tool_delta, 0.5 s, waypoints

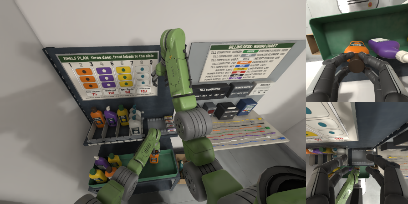R 48 309 537, -10 91 39, 99 6 11, 45, tips 18 -30 147, 18 30 146, -18 30 147, -18 -30 147. L 8 864 374, 0 100 0, -100 0 4, 8, tips 19 10 146, 18 -14 146, -18 -12 146, -18 11 146. Base. Camera 1695, 0 65 76, 100 0 0

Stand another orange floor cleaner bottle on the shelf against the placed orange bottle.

R500500500500499500499t500499500i500500500m500500500r500500500 L497506423500499501492t499480489i500529483m500530483r500472484 B500501500
